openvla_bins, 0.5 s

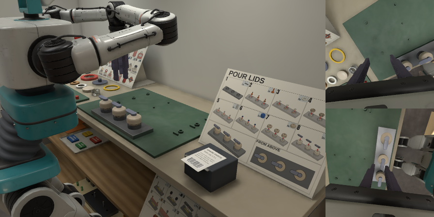R -172 -131 1131, 0 92 38, -76 25 -60, 33. L -211 -192 1356, 1 92 39, 36 36 -86, 70. Base. Camera 528, -1 -92 -39

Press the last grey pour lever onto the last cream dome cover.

done
